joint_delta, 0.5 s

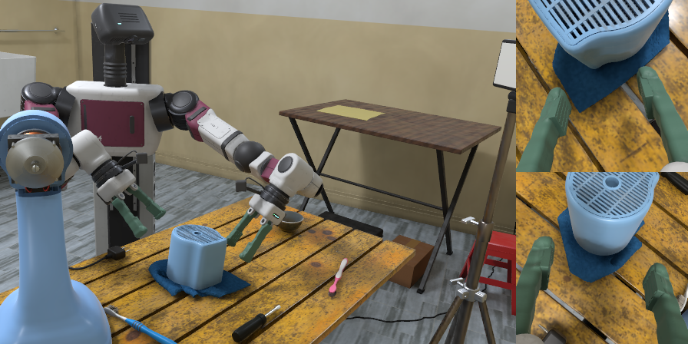R joints 62 -8 62 -143 85 -41, 543 146 124, 22 68 -70, 95 -31 0, 88. L joints 53 48 32 -109 97 -91, 567 347 75, 22 -56 -80, -94 -34 -2, 67. Torso joints 459. Camera 1526 240 568, -94 13 -31, 12 99 7

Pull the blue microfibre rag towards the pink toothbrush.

R514524547524554532500 L364535679590344721470
